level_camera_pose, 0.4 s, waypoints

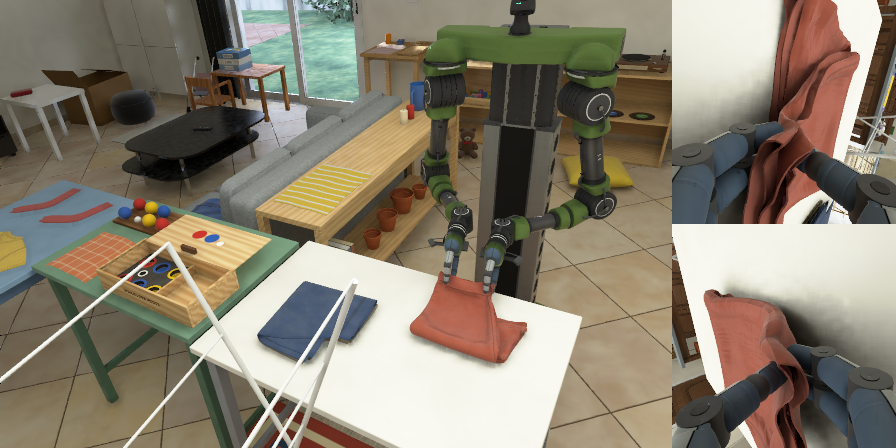R 258 1015 1277, -30 64 -70, 26 77 59, 0, tips 0 -5 145, 12 10 148, -12 11 147. L 366 1016 1212, -36 59 -73, -25 -81 -53, 0, tips 0 8 143, 12 -9 145, -12 -9 145. Base. Camera 1852, -5 52 85, 100 9 0
R565754569470564430526577559000t500500500i500500500m500500500 L592754553464559427475419447000t500500500i500500500m500500500 B500500500

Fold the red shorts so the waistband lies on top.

R565758572471567432527575561000t500531480i500473486m500474486 L592759556465562429473421444000t500489495i500508497m500509496
